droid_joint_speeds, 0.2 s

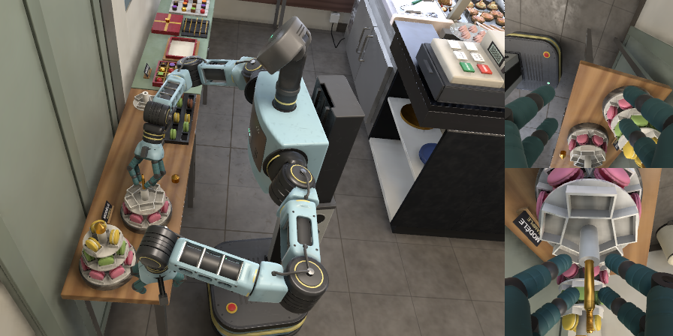R joints 63 41 -71 117 -112 68 97, 452 -13 161, 23 47 -85, -90 43 0, 30, tips 19 -23 131, 19 23 131, -19 17 129, -19 -18 130. L joints 108 86 -99 109 -76 92 30, 411 374 241, 2 -21 -98, 99 11 0, 63, tips 19 40 131, 19 -40 131, -19 -40 131, -19 40 131. Torso joints 692. Base. Camera 378 896 1203, -19 -66 -73, -98 16 11

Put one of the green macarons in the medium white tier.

[-0.09, 0.70, 0.14, 0.41, 0.36, 0.07, -0.38, 0.74, 0.000, 0.005, -0.002, 0.000, 0.000, 0.000, 0.000, 0.006, 0.003, 0.000, 0.000, 0.000, 0.00, 0.00, 0.00, 0.00, 0.00, 0.00, 0.00, 0.43, 0.000, 0.000, 0.000, 0.000, 0.000, 0.000, 0.000, 0.000, 0.000, 0.000, 0.000, 0.000, 0.000, 0.000, 0.000, 0.00]
